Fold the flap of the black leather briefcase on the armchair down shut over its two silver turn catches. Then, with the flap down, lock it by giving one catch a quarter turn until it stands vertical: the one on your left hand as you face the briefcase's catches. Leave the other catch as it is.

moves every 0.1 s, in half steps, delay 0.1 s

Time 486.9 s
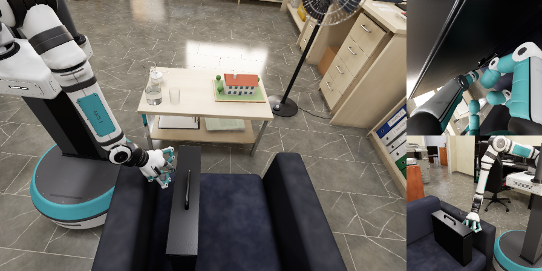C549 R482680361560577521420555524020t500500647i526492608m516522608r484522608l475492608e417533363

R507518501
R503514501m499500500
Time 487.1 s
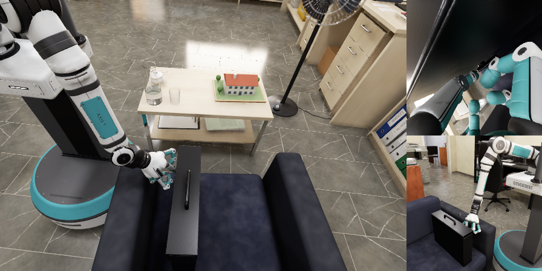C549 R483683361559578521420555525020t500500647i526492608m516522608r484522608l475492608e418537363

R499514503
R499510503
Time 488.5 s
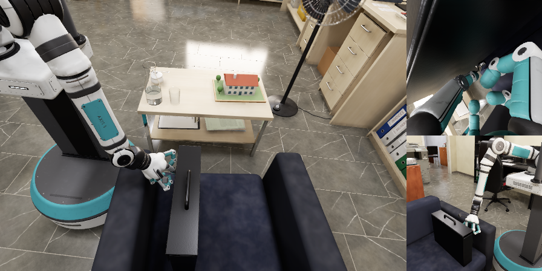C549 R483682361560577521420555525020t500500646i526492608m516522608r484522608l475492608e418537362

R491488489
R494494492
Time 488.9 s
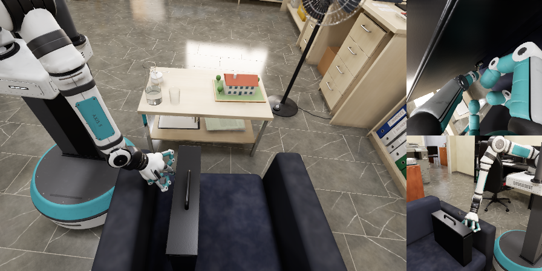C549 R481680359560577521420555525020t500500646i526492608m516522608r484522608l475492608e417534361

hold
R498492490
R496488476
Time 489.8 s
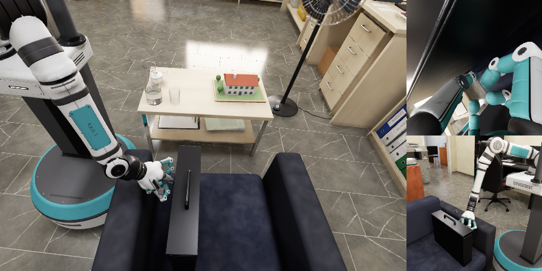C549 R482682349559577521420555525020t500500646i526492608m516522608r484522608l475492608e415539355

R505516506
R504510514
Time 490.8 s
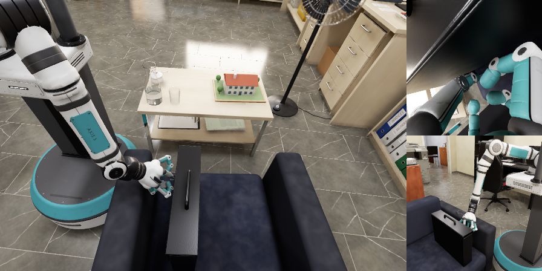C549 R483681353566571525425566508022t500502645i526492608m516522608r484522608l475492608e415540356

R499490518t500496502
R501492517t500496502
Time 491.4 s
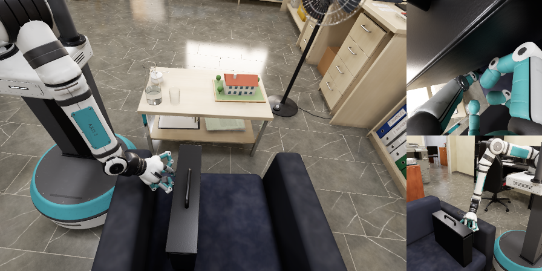C549 R483680356566571525426567507020t500501646i526492608m516522608r484522608l475492608e416538357

Rt500497502
R497494499
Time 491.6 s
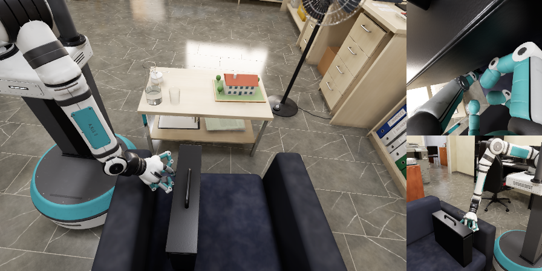C549 R483680357566571525426567507020t500500647i526492608m516522608r484522608l475492608e416538357

R492488493t500496501
R482478484497500503500t500498500
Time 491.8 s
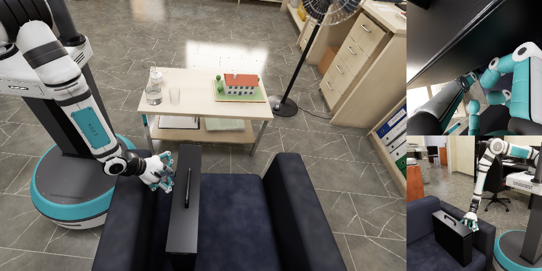C549 R483679356566571526426567507021t500499648i526492608m516522608r484522608l475492608e416538357

R472462477493502508500t500501499
R463448475489506514500t500503499
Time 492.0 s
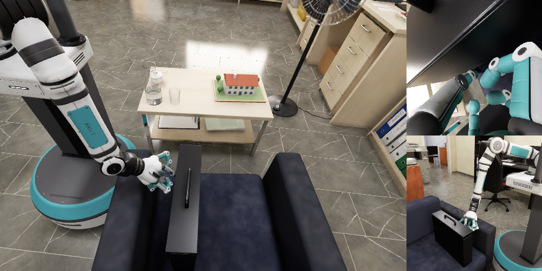C549 R480677354565572524425566506022t500497648i526492608m516522608r484522608l475492608e413532356

R452440476485508520500
R447440475482510523500
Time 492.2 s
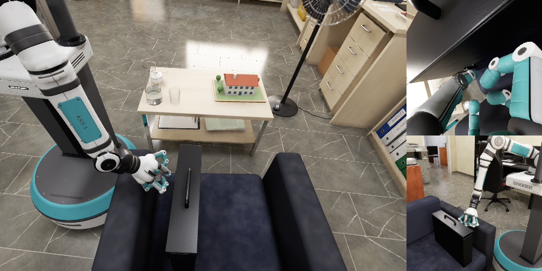C549 R477672352562575521422563505021t500498647i526492608m516522608r484522608l475492608e412528357

R447444475482510523500
R451456478484506518500
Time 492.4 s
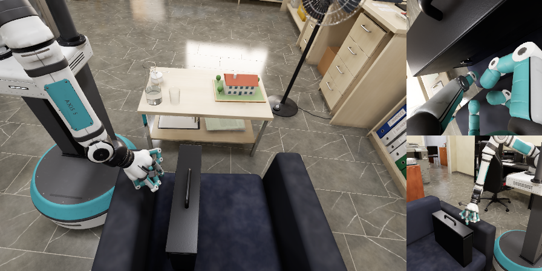C549 R471666349556581513418557504020t500500647i526492608m516522608r484522608l475492608e408519359

R461470482490504513500
R475482489494504507500
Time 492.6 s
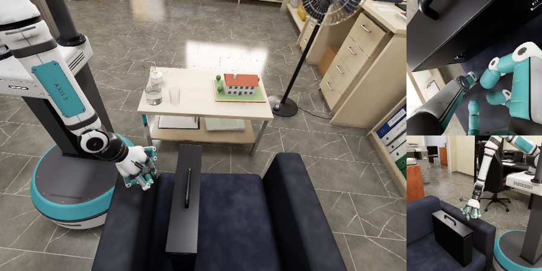C549 R466661346551586507414551503020t500500647i526492608m516522608r484522608l475492608e404512362

R489492496497502503500
hold
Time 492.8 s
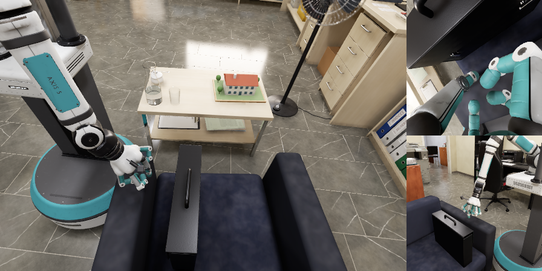C549 R463659344549587504413549503020t500500647i526492608m516522608r484522608l475492608e403509362

hold
hold
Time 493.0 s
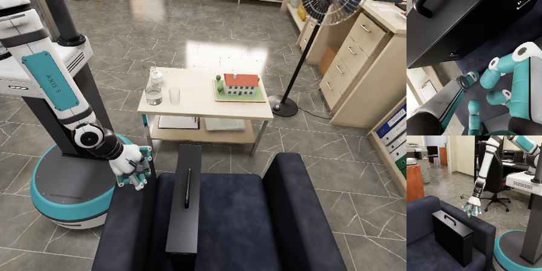C549 R463659344548588504412548503020t500500647i526492608m516522608r484522608l475492608e403509363

hold
hold
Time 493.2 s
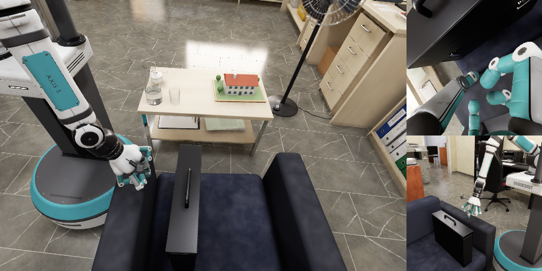C549 R463659344548588504412548503020t500500647i526492608m516522608r484522608l475492608e403509363

hold
hold
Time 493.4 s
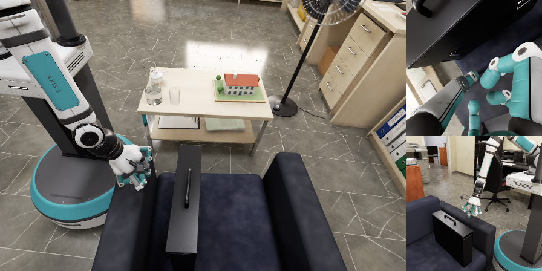C549 R463659344548588504412548503020t500500647i526492608m516522608r484522608l475492608e403509363

hold
hold
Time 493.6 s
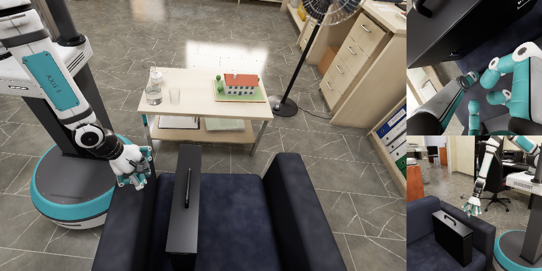C549 R463659344548588504412548503020t500500647i526492608m516522608r484522608l475492608e403509363

hold
hold
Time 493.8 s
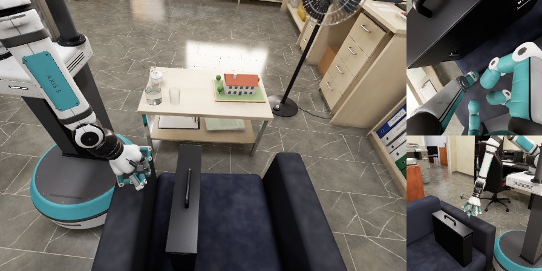C549 R463659344548588504412548503020t500500647i526492608m516522608r484522608l475492608e403509363

done
